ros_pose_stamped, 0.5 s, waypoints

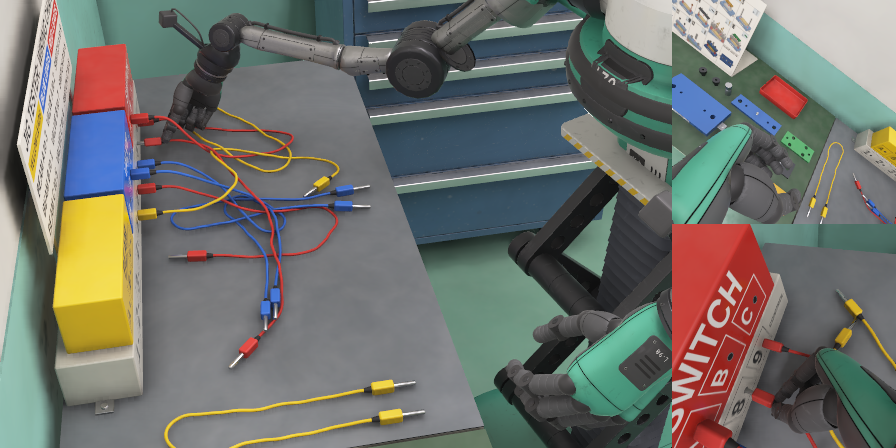R 534 -623 46, 67 35 -66, -13 -82 -56, 0, tips 14 39 125, 16 55 126, 6 44 69, -10 40 61, -21 39 55. L 421 304 318, 14 -81 -57, -81 -42 40, 25, tips 15 -26 124, 21 -67 126, 4 -67 125, -12 -68 122, -27 -69 109. Base. Camera 804 770 939, -30 -72 -62, -91 41 -3
right_pose: {position: {x: 0.5335, y: -0.6230, z: 0.0464}, orientation: {x: -0.895, y: 0.163, z: -0.327, w: 0.255}}
right_gripper: {position: 0.0000}
right_thumb: {thumb_x: 0.0141, thumb_y: 0.0390, thumb_z: 0.1251}
right_index: {index_x: 0.0161, index_y: 0.0547, index_z: 0.1264}
right_middle: {middle_x: 0.0064, middle_y: 0.0436, middle_z: 0.0695}
right_ring: {ring_x: -0.0099, ring_y: 0.0397, ring_z: 0.0615}
right_little: {little_x: -0.0207, little_y: 0.0390, little_z: 0.0553}
left_pose: {position: {x: 0.4209, y: 0.3042, z: 0.3183}, orientation: {x: 0.798, y: -0.381, z: 0.271, w: 0.379}}
left_gripper: {position: 0.0253}
left_thumb: {thumb_x: 0.0153, thumb_y: -0.0264, thumb_z: 0.1243}
left_index: {index_x: 0.0210, index_y: -0.0665, index_z: 0.1256}
left_middle: {middle_x: 0.0041, middle_y: -0.0669, middle_z: 0.1254}
left_ring: {ring_x: -0.0124, ring_y: -0.0676, ring_z: 0.1216}
left_little: {little_x: -0.0274, little_y: -0.0694, little_z: 0.1094}
base: {forward: 0.0000, left: 0.0000, turn_left: 0.000}

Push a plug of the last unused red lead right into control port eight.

right_pose: {position: {x: 0.5482, y: -0.6263, z: 0.0473}, orientation: {x: -0.895, y: 0.162, z: -0.330, w: 0.253}}
right_thumb: {thumb_x: 0.0157, thumb_y: 0.0485, thumb_z: 0.1221}
right_index: {index_x: 0.0177, index_y: 0.0443, index_z: 0.1227}
right_middle: {middle_x: 0.0064, middle_y: 0.0436, middle_z: 0.0665}
right_ring: {ring_x: -0.0099, ring_y: 0.0410, ring_z: 0.0588}
right_little: {little_x: -0.0208, little_y: 0.0400, little_z: 0.0538}
left_pose: {position: {x: 0.4218, y: 0.3039, z: 0.3180}, orientation: {x: 0.798, y: -0.381, z: 0.271, w: 0.379}}
left_gripper: {position: 0.0256}
left_middle: {middle_x: 0.0041, middle_y: -0.0673, middle_z: 0.1254}
left_ring: {ring_x: -0.0124, ring_y: -0.0675, ring_z: 0.1217}
left_little: {little_x: -0.0273, little_y: -0.0698, little_z: 0.1094}
base: {forward: -0.0001, left: 0.0000, turn_left: 0.000}
